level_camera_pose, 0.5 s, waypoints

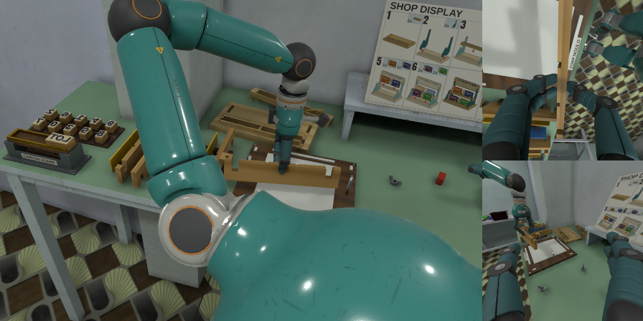R 504 443 596, -71 7 70, 70 1 72, 126, tips 0 -75 146, 12 74 147, -12 74 147. L 117 551 671, -2 99 -11, -7 -11 -99, 8, tips 0 12 145, 12 -13 146, -12 -13 146. Base. Camera 691, 3 63 78, 100 -5 0
R626611399429507570570501572126t500500500i500500500m500500500 L529638418498599489493489401008t500500500i500500500m500500500 B500500500

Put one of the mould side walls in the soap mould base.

L537649412497599487474487404000t500484492i500513495m500513495
